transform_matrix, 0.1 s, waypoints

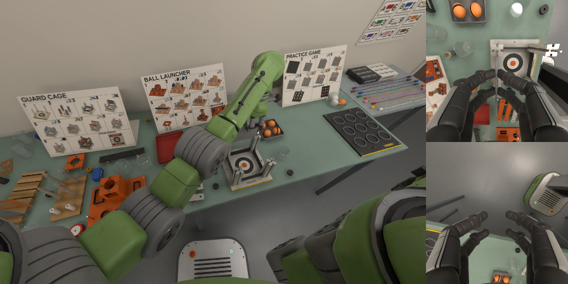R 228 -614 190, 0 0 -100, -47 88 0, 29, tips 19 -23 146, 18 23 147, -18 23 147, -18 -23 147. L 540 -189 220, 1 0 -100, -98 -18 -1, 0, tips 18 5 146, 18 -8 146, -18 -7 146, -18 6 145. Base. Camera 106 -8 727, 58 -4 -81, -6 -100 0
right matrix: -0.883 -0.469 -0.001 0.228 -0.469 0.883 0.002 -0.614 0.000 0.002 -1.000 0.190; gripper: 0.029; thumb: 0.019 -0.023 0.146; index: 0.018 0.023 0.147; middle: -0.018 0.023 0.147; ring: -0.018 -0.023 0.147
left matrix: 0.177 -0.984 0.011 0.540 -0.984 -0.177 0.001 -0.189 0.000 -0.011 -1.000 0.220; gripper: 0.000; thumb: 0.018 0.005 0.146; index: 0.018 -0.008 0.146; middle: -0.018 -0.007 0.146; ring: -0.018 0.006 0.145
base: 0.000 0.000 0.000

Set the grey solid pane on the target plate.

right matrix: -0.884 -0.468 0.000 0.228 -0.468 0.884 -0.002 -0.614 0.001 -0.001 -1.000 0.190; gripper: 0.030; thumb: 0.018 -0.023 0.147; middle: -0.018 0.023 0.146
left matrix: 0.183 -0.983 0.010 0.540 -0.983 -0.183 0.002 -0.188 0.000 -0.010 -1.000 0.161; thumb: 0.018 -0.018 0.131; index: 0.018 0.026 0.122; middle: -0.018 0.024 0.125; ring: -0.018 -0.023 0.127
